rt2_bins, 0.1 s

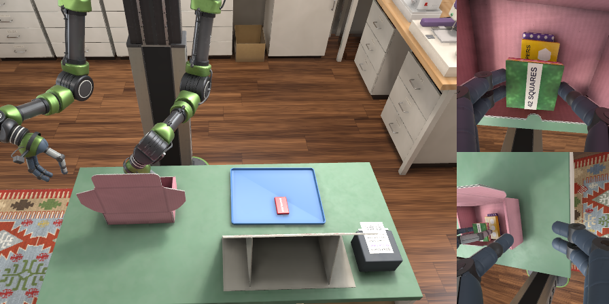R 543 -255 1057, 24 37 -90, 0 -93 -38, 48, tips 0 -33 145, 12 32 146, -12 32 146. L 519 7 927, 0 1 -100, 0 -100 -1, 59, tips 0 38 145, 12 -38 146, -12 -38 146. Base. Camera 1308 270 1971, -68 4 -74, 4 100 1

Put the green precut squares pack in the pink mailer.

0 128 128 128 128 128 128 157 128 128 128 128 128 128 128 128 128 128 128 122 128 128 128 166 128 128 128 128 128 128 128 128 128 128 128 128
